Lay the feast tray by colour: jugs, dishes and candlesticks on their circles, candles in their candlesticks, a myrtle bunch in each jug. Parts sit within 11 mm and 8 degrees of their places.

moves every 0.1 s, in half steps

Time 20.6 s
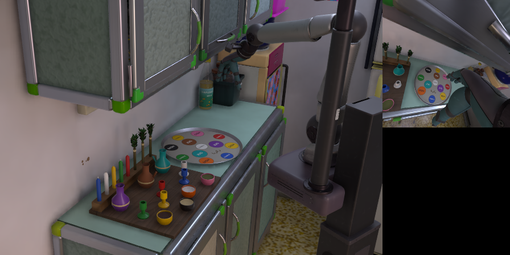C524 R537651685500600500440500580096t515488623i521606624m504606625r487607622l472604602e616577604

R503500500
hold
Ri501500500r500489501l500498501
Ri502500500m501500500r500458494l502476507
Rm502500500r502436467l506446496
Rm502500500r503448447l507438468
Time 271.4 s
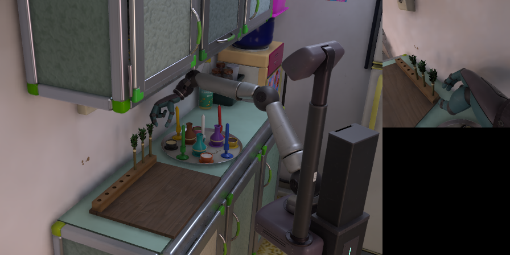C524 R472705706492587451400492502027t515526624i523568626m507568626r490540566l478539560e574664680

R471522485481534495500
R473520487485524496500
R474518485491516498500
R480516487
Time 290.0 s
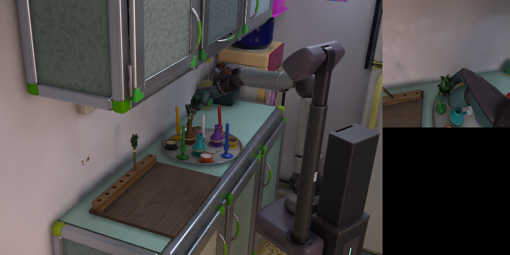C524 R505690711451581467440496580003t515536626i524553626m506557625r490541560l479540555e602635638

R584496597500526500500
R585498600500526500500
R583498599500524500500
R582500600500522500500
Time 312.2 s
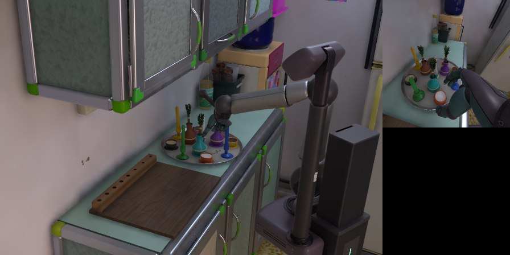C524 R520706691456587523547500588060t515509624i523584625m507584625r490540566l478539559e609634621

R497500478
R499500489
hold
hold
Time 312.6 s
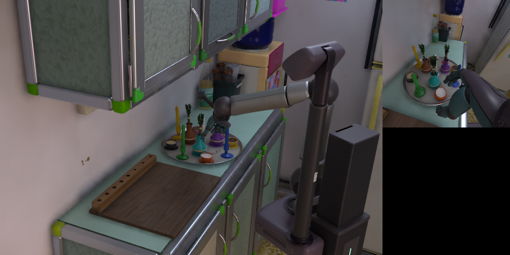C524 R519706688456587523547500588060t515509624i523584625m507584625r490540566l478539559e609634621

hold
hold
hold
hold
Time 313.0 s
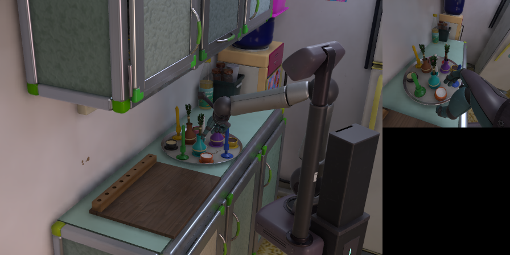C524 R519706688457587523547501588060t515509624i523584625m507584625r490540566l478539559e609634621

hold
hold
hold
hold
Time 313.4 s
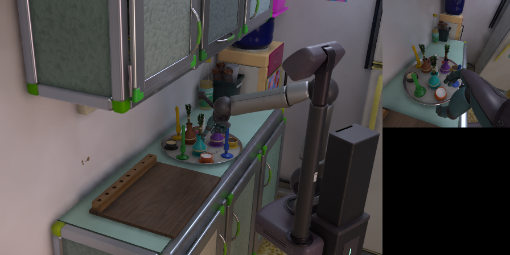C524 R519706688457587523547501588060t515509624i523584625m507584625r490540566l478539559e609634621

done
